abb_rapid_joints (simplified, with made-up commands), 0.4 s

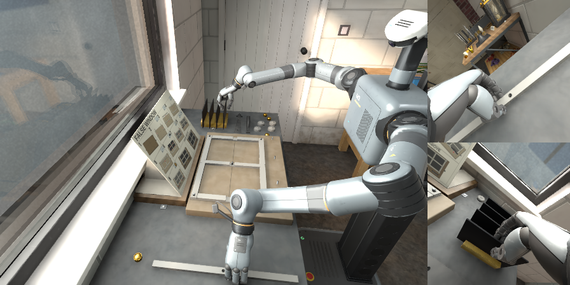R joints 45 79 -50 89 70 -47 27, 665 -435 73, 1 1 -100, 100 -1 1, 19, tips 17 29 124, 25 64 125, 6 64 124, -13 40 67. L joints 76 78 -106 99 61 -76 136, 558 473 -18, 0 1 -100, -5 -100 -1, 14, tips 17 -29 124, 25 -60 125, 6 -59 124, -14 -58 121. Torso joints 668. Base. Camera 557 859 718, 11 -81 -57, -99 -13 -1
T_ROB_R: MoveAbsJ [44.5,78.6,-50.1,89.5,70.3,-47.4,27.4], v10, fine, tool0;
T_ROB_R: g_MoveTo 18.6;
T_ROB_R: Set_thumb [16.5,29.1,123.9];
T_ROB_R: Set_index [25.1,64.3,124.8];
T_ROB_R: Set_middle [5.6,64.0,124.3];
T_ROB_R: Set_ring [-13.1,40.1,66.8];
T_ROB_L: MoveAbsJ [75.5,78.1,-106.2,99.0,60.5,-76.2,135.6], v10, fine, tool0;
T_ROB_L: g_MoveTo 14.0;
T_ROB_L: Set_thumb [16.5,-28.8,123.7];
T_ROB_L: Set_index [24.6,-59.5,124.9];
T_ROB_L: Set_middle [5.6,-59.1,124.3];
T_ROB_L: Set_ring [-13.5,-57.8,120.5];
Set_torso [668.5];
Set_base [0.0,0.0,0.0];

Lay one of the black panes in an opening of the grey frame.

T_ROB_R: MoveAbsJ [44.6,78.7,-50.0,89.5,70.5,-47.5,27.3], v10, fine, tool0;
T_ROB_R: g_MoveTo 18.1;
T_ROB_R: Set_thumb [16.5,29.2,123.9];
T_ROB_R: Set_index [24.9,63.5,124.3];
T_ROB_R: Set_middle [5.6,63.6,124.0];
T_ROB_R: Set_ring [-13.1,39.9,67.0];
T_ROB_L: MoveAbsJ [81.8,83.5,-107.1,108.4,60.4,-79.9,132.8], v150, fine, tool0;
T_ROB_L: g_MoveTo 0.0;
T_ROB_L: Set_thumb [20.5,-61.6,110.1];
T_ROB_L: Set_index [23.7,-41.9,117.8];
T_ROB_L: Set_middle [5.6,-51.7,121.3];
T_ROB_L: Set_ring [-13.5,-53.9,119.2];
Set_torso [667.1];
